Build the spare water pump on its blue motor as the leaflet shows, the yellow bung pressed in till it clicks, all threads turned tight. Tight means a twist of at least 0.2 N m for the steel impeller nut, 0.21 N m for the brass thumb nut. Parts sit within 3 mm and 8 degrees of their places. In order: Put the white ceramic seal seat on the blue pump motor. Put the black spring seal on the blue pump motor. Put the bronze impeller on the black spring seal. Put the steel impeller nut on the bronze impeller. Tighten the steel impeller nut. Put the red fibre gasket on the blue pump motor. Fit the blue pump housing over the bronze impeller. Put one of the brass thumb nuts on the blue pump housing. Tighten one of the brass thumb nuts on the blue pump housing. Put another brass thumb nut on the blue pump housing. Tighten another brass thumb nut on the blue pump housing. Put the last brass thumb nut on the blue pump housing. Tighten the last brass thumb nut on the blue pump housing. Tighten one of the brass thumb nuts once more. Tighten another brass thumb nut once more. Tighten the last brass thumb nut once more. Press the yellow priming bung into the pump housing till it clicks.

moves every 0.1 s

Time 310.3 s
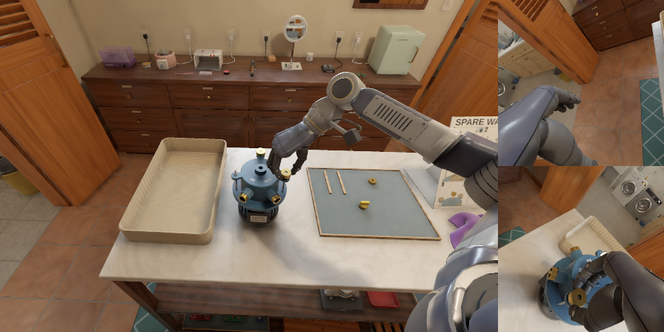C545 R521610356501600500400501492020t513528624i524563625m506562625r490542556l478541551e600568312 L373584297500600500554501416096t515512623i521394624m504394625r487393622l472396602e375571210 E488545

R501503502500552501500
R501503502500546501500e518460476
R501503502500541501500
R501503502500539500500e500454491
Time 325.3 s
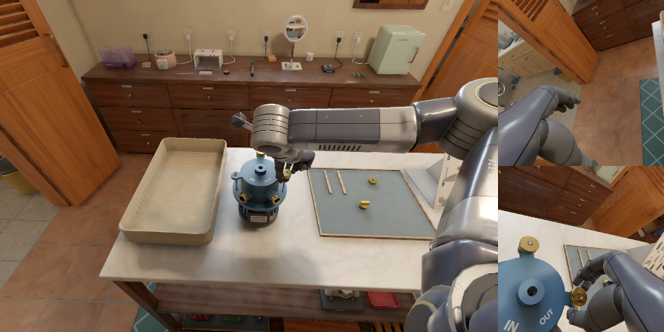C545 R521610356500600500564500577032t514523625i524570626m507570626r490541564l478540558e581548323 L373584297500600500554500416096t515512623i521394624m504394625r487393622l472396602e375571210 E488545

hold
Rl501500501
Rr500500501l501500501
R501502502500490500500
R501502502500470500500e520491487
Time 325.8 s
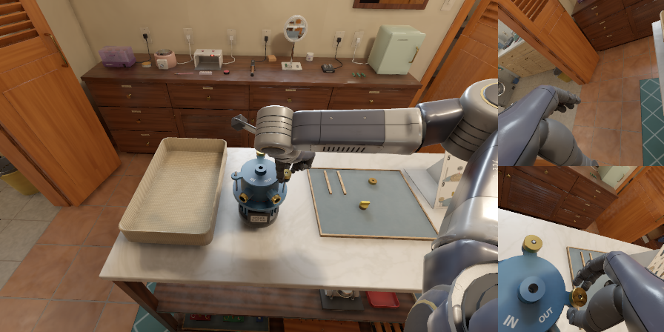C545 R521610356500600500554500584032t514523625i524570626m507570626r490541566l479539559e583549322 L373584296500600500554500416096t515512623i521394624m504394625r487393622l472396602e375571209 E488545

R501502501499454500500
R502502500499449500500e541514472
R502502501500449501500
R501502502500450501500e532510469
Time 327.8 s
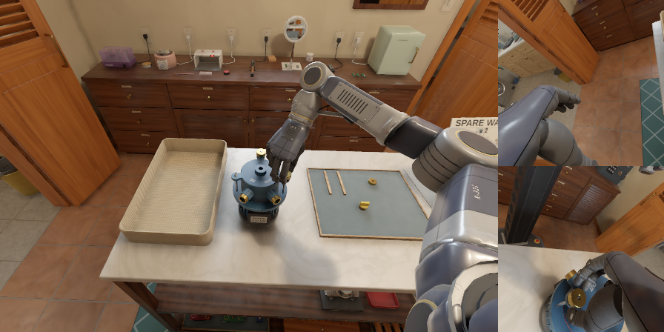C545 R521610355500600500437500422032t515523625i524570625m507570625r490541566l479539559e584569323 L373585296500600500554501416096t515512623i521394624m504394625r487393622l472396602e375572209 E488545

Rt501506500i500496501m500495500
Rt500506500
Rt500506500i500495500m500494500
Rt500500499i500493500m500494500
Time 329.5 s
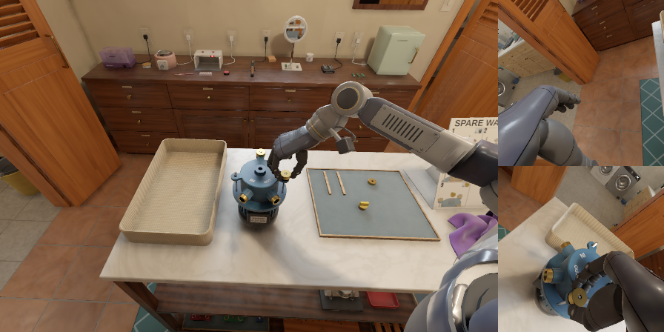C545 R521611356501600500401501514020t515528625i524562626m506563626r490541558l479540553e605568306 L373585297500600500554500416096t515512623i521394624m504394625r487393622l472396602e375572210 E488545

R501502502500543501500t501514496i499493498r500501498e513454481
R501502503500539500500i499494498l500501499
R502502502500537500500r500501499e496456495
R502502502500536501500t502512497i499495499e495478501
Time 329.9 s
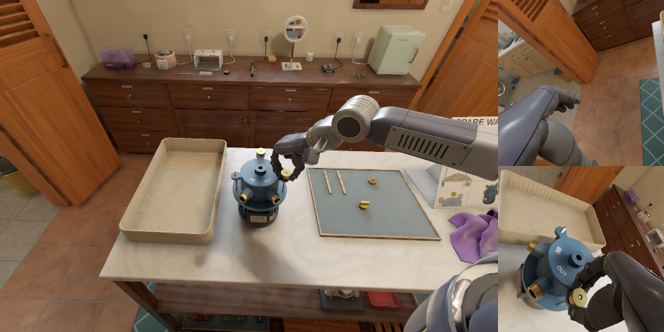C545 R521610356501600500427501568020t514528624i524562625m507564626r490542556l478542551e608551301 L373584297500600500554500416096t515512623i521394624m504394625r487393622l472396602e375571210 E488545

R502502502500535501500t502513497e493501509
R502502502500539500500i499494498m499491496e486505519
R502502502499544500500t503513497
R502502502499547500500
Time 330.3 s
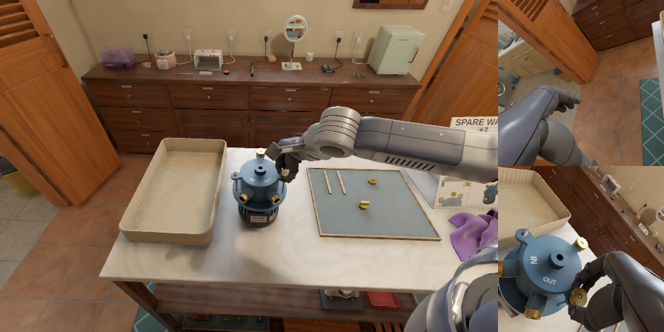C545 R521610356499600500477500597020t515529624i524562625m506564625r490542556l478542551e604552307 L373584297500600500554500416096t515512623i521394624m504394625r487393622l472396602e375571210 E488545

R501502502500550499500e455484539
R501502502500552499500
R501502502500552499500m500492497e447492535
R501502501500539499500t500506499i499497500m500496499
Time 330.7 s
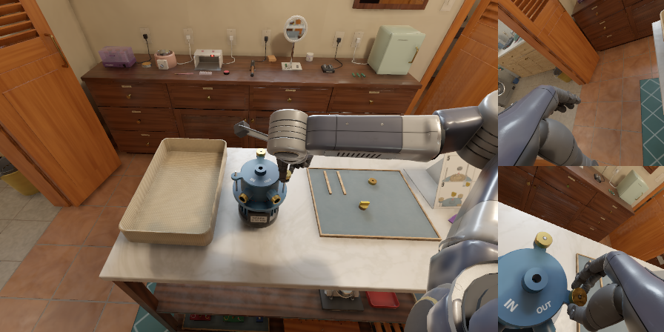C545 R521610356500600500551500586020t516528625i524562625m506563625r490542556l478542551e586550321 L373584296500600500554500416096t515512623i521394624m504394625r487393622l472396602e375571209 E488545

R501502501500518500500t500500499i500501500m500501500
Rt500498500i500502500m500501500
R502502501499500500500t501497500i500503500m500502500
Rt500497500i500504500m500504500
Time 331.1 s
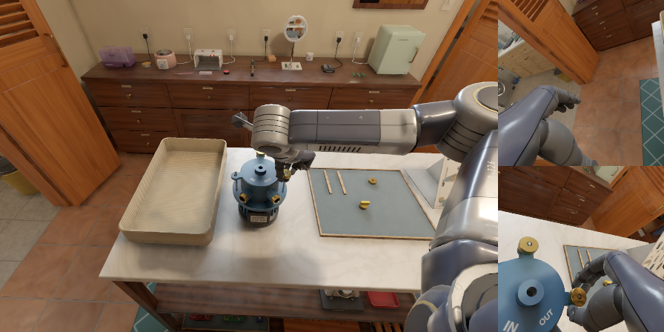C545 R521610356500600500564500577025t516526625i524565626m507565626r490542556l478542551e582550323 L373584296500600500554501416096t515512623i521394624m504394625r487393622l472396602e375571209 E488545

Rt500496500i500505500m500505500r500499502l500499502
Rt499498500r500499504l501498503
Rl501498505
Rt500501500i499501500r500499506l500499503
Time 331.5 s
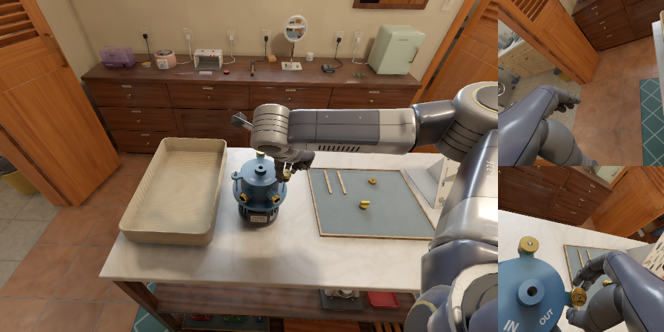C545 R521610356500600500564500577032t515523625i524569626m507570626r490541560l479540554e582550323 L373584297500600500554500416096t515512623i521394624m504394625r487393622l472396602e375571210 E488545

Rt500501500
R501502501500486500500r500499505l500500502
R501502502500465500500r500500502e523494485
R501502502500453500500r500500501e537494475
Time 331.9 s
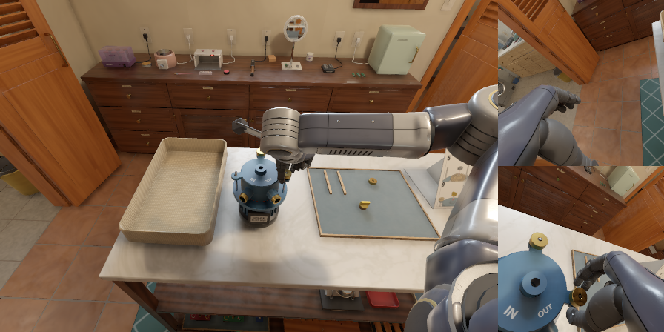C545 R521610356501600500543500590032t515523625i523570626m507570626r490540565l478539557e588550320 L373584296500600500554500416096t515512623i521394624m504394625r487393622l472396602e375571209 E488545

R501502501499449501500l500500502
R501502501499450501500e536503468
R501501502500453501500e528498470
R499502501500456501500l501500501e520498476
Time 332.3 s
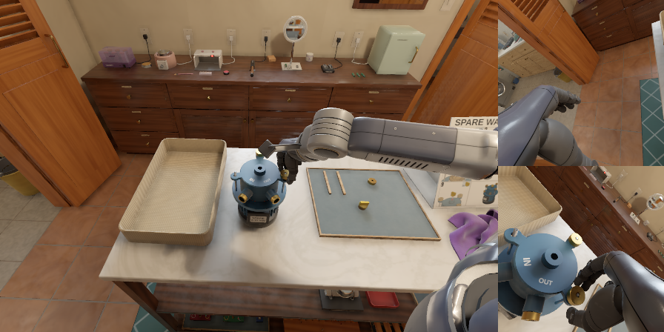C545 R521610356502600500471501596032t515523625i522571626m507570626r490540566l478539559e604552306 L373584297500600500554501416096t515512623i521394624m504394625r487393622l472396602e374571210 E488545

R496502500500459501500
R494501499499461502500
R494502497498461502500i503501500
R493502495498459501500i504502500e499519504
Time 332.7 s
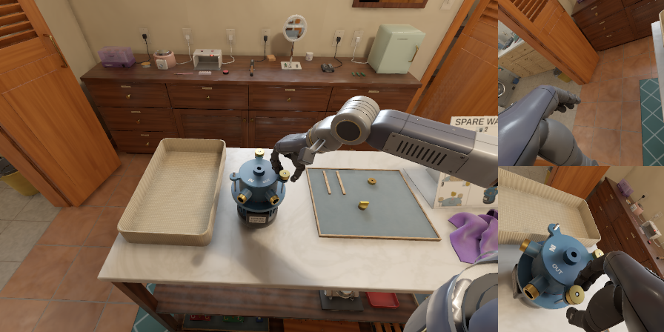C545 R520610355501600500423501563031t515523625i523569625m507570626r490540566l479539560e608559300 L372584296500600500554500416096t515512623i521394624m504394625r487393622l472396602e374572209 E488545

R499502500500459500500i502501500e494517511
R502502503500456501500
R503502504499451501500i499500500e479513525
R503503504499448500500e471505531
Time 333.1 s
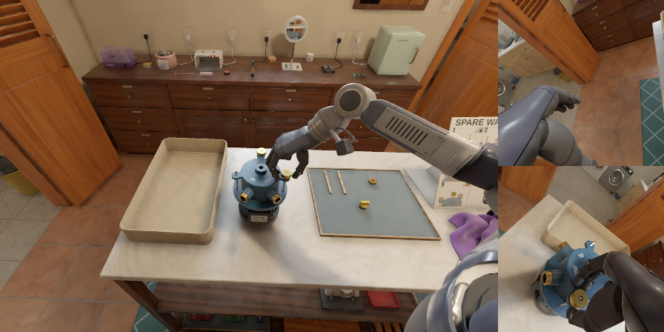C545 R521610356500600500400500501032t515523625i525570625m507570625r490540566l479539560e604569308 L373584297500600501554501416096t515512623i521394624m504394625r487393622l472396602e375571210 E488545

R501502504500448500500e466497533
R500502503500448499500e461491533
R500501502500449499500
R500501501500466499500
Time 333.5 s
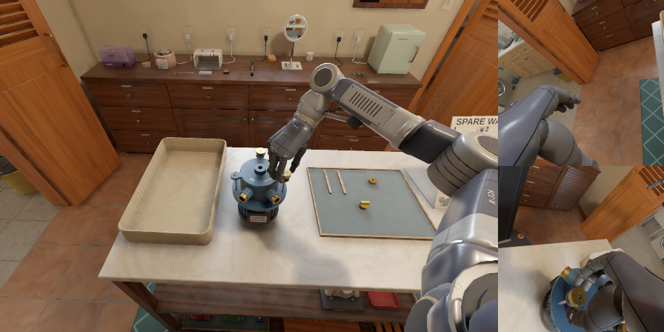C545 R521610355499600500428499430032t515523625i524570625m507570625r490540566l479539560e587569321 L373584296500600500554500416096t515512623i521394624m504394625r487393622l472396602e375571209 E488545

R501502501500487499500
hold
Rt500503500i500498500m500497500
Rt500506500i500496500m500495500
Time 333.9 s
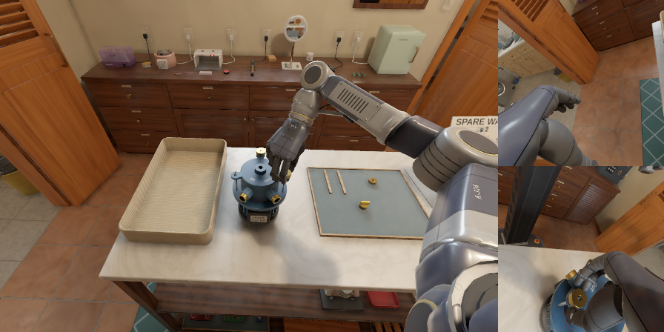C545 R521610355500600500437500423031t515524625i524570625m507569626r490540566l479539560e584568323 L373584296500600500554501416096t515512623i521394624m504394625r487393622l472396602e375571209 E488545

Ri500496500m500494500
Rt499500500i500495500m500494500
Rt499499500i500495500m500495500
Ri500495500m500500499
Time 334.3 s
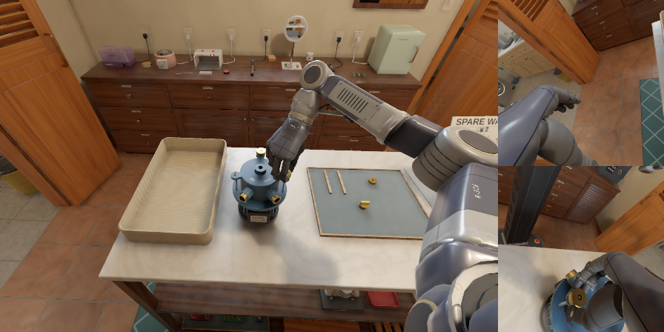C545 R521610355500600500437500423023t515525625i524564625m507563626r490540566l479539560e584568323 L373584296500600500554500416096t515512623i521394624m504394625r487393622l472396602e375571209 E488545

R501502503i500495500m500501499
Ri500497500
Rt500507498i500498499m500496499l500500499
Rt501512497i499496498m499494499r500500498l500500498
R501502503500501500500t501514497i499494498m499493499r500500497l500500497
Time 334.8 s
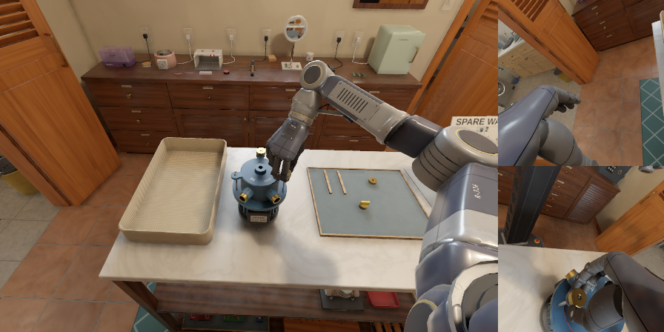C545 R521610356500600500436500423021t516527624i524562625m506563625r490540565l479539559e584568323 L373584297500600500554500416096t515512623i521394624m504394625r487393622l472396602e375571210 E488545

R501502502500517500500t500510498i499495499m500495499e516494491
R501502502500538500500r500500497l501500497
R501502502500549500500t500511497i499495498m500494497r500500497
R502502503500552500500t501512497i499494498m499493497l501501498e539495467
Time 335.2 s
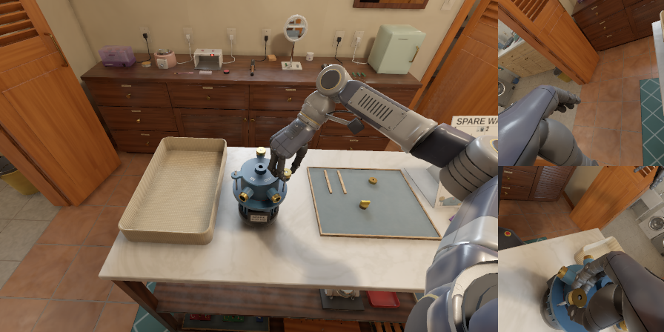C545 R521609356501600500408501460020t514527624i524561625m507563626r491540561l479539555e595569316 L373583296500600500554500416096t515512623i521394624m504394625r487393622l472396602e375571210 E488545

R502502503501552500500t502513497m499492497r499500497l500500498
R501502503501552500500l500500498e530478469
R501502502500548501500i498493498r500501497l500500498e521464475
R502502502500542501500r500501498l500501498
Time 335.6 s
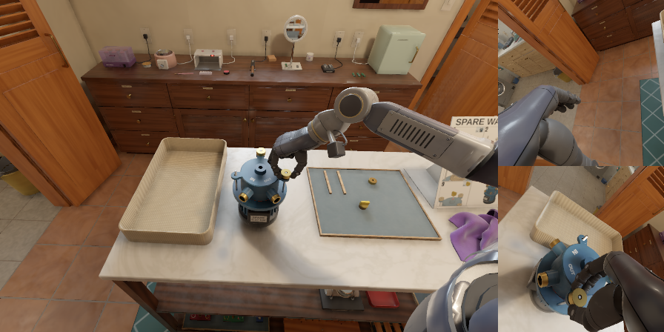C545 R521610356501600500406501534020t515528624i524561625m506563625r490540558l479540553e607562304 L373584297500600500554500416096t515512623i521394624m504394625r487393622l472396602e375571210 E488545

R502502502500539501500e502451489
R502502502500538500500e497460496
R502502501500536500500r500502499l500501499e494485504
R502503501501537500500e492507512
